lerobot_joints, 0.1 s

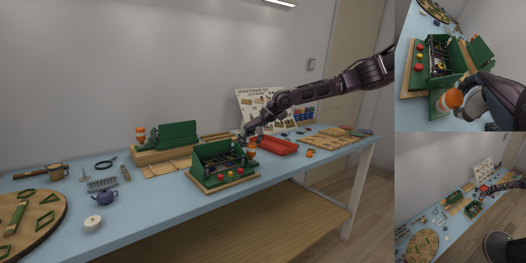R joints 37 60 -58 88 63 -36 5, 511 -302 87, 0 0 -100, 94 35 0, 25, tips 5 21 103, 19 61 105, 5 57 104, -8 35 48, -18 34 43. Torso joints 752. Base. Camera 271 391 355, 56 -77 -29, -81 -58 -1
{"j1.pos": 37.0, "j2.pos": 60.4, "j3.pos": -58.0, "j4.pos": 87.5, "j5.pos": 63.4, "j6.pos": -36.3, "j7.pos": 4.6, "grip.pos": 31, "thumb_x.pos": 5.1, "thumb_y.pos": 21.4, "thumb_z.pos": 103.2, "index_x.pos": 19.4, "index_y.pos": 60.9, "index_z.pos": 104.9, "middle_x.pos": 5.0, "middle_y.pos": 56.9, "middle_z.pos": 104.1, "ring_x.pos": -8.0, "ring_y.pos": 34.6, "ring_z.pos": 48.2, "little_x.pos": -18.0, "little_y.pos": 34.0, "little_z.pos": 43.5, "t1.pos": 752.1, "forward.pos": 0.0, "left.pos": 0.0, "turn_left.pos": 0.0}

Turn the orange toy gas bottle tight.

{"j1.pos": 36.9, "j2.pos": 60.2, "j3.pos": -58.0, "j4.pos": 87.9, "j5.pos": 62.7, "j6.pos": -36.6, "j7.pos": 5.6, "grip.pos": 17, "thumb_x.pos": 15.8, "thumb_y.pos": 23.6, "thumb_z.pos": 103.6, "index_x.pos": 19.2, "index_y.pos": 58.4, "index_z.pos": 104.5, "middle_x.pos": 5.0, "middle_y.pos": 58.3, "middle_z.pos": 104.6, "ring_x.pos": -9.0, "ring_y.pos": 35.6, "ring_z.pos": 48.7, "little_x.pos": -18.0, "little_y.pos": 34.9, "little_z.pos": 43.4, "t1.pos": 752.2, "forward.pos": -0.1, "left.pos": 0.2, "turn_left.pos": 0.0}
